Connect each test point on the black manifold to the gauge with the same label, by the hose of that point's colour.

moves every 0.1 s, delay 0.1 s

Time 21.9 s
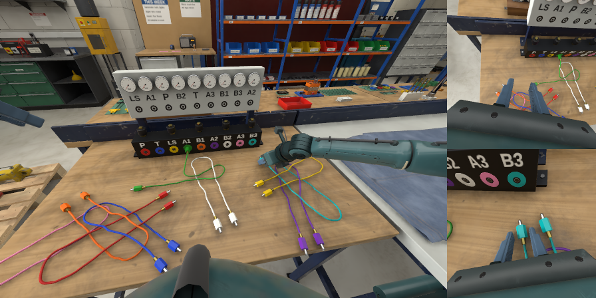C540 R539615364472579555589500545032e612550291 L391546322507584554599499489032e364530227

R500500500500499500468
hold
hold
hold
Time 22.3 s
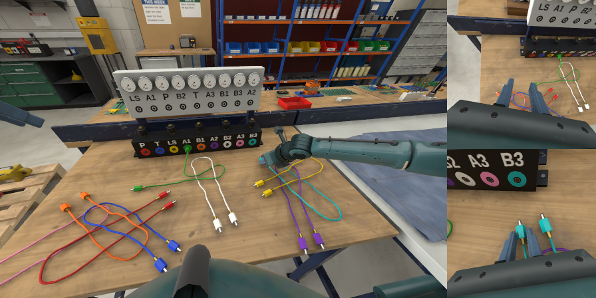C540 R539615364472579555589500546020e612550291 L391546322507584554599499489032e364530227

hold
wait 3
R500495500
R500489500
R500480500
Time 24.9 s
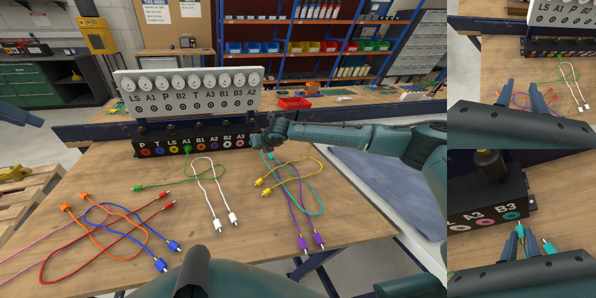C540 R535608379491579560599501515018e599548303 L391546322507584554599499489032e364530227

R492500503
R493500504501500499500
R494500505
R497500507
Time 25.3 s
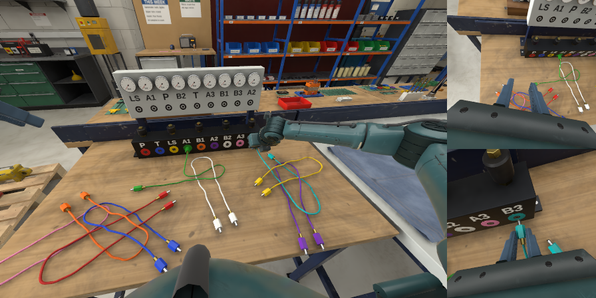C540 R532608381491579561599500515018e597549305 L391546322507584554599499489032e364530227

R498500509
R498501510
R498501511
R498502513501500501500e492499505
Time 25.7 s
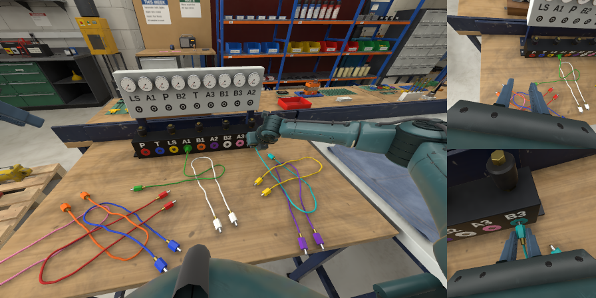C540 R531608384492579561599499514018e595549306 L391546322507584554599499489032e364530228

R498502515502500501500
R498502515
R498502514503499500500
hold
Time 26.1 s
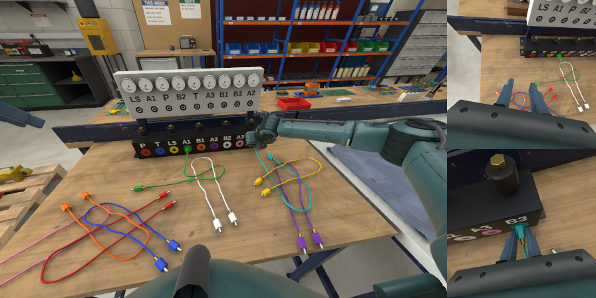C539 R530609386491579561599500514019e593549308 L391546322507584554599500489032e364530228

hold
R498501513503500501500
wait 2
R499501509
R499500505502500501500
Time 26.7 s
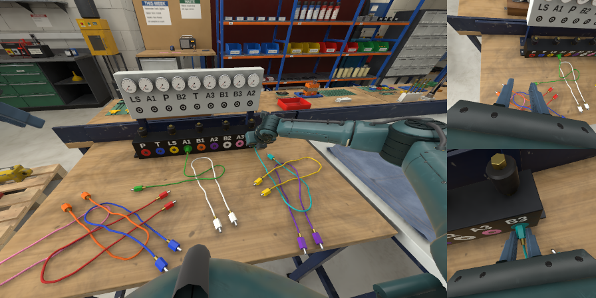C539 R530609386491579561599499515018e593549308 L391546322507584554599499489032e364530228

R500499501501500501500
R500499497500500500500
R500498496
hold
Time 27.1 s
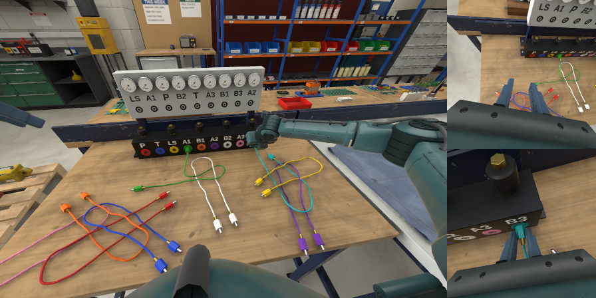C540 R531609385491579561599500515018e594549306 L391546322507584554599499489032e364530227

hold
R500498497500500500514
hold
R500499497
hold
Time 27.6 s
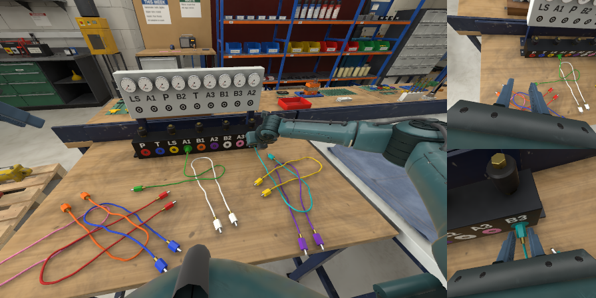C540 R531608385491579561599500515031e594549307 L391546322507584554599499489032e364530227

R500501500
hold
hold
R500495496
R502490492
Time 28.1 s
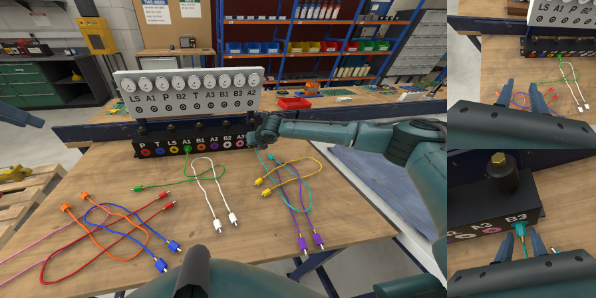C540 R531608384491579561599500515032e594549306 L391546322507584554599499489032e364530227

R508484487498500500500
R517483483496500500500
R531487482492500500500
R546494483487501499500e526489479 Le500501500
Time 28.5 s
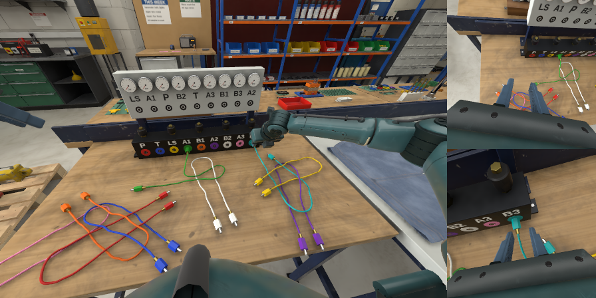C540 R536602378491581558599500515032e599546303 L391546322507584554599499489032e364530227

R558499484484501498500e525492478
R562502484483500498500e522494478
R564503484482500498500
R565502484482500497500
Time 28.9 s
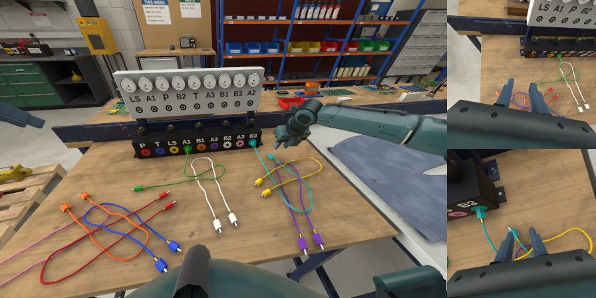C540 R560602372494592539599501514032e610543294 L391546322507584554599499489032e364530227

R564500484482500497500
R563500483483500498500
R561501483483500498500
R556504485485500498500
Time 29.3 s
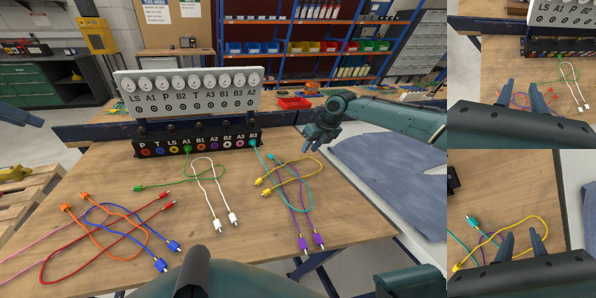C540 R586602365497599515599501514032e615543288 L391546322507584554599499489032e364530227

R542510489488500498500
R527515493492500498500e497501503
R512515497
R504511499
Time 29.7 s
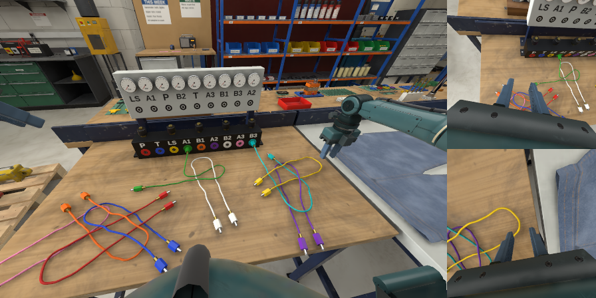C540 R602608361500600500599500514032e615544288 L391546322507584554599499489032e364530227

R500507500
R500503500
hold
hold
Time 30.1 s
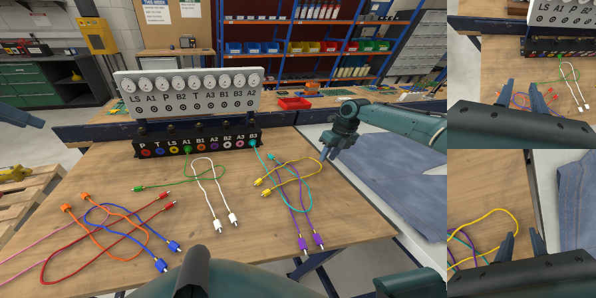C540 R603609361500600500599500514032e615545288 L391546322507584554599499489032e364530227

hold
R497501500500506500500
R495502500500512500500
R494507500500514500500
R495512500500513500500
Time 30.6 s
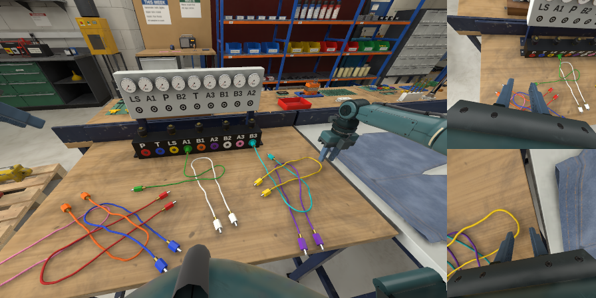C540 R601610361500600500600500503032e615545288 L391546322507584554599499489032e364530227

R496517500500508500500
R499517500
R500513500500501500500
R500508500
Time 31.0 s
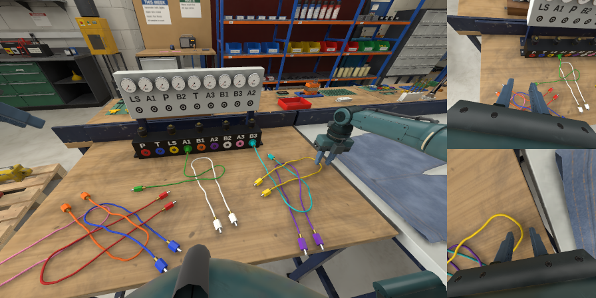C540 R600616361500600500600500494032e614547289 L391546322507584554599499489032e364530227

hold
hold
R500501500500500500468
hold
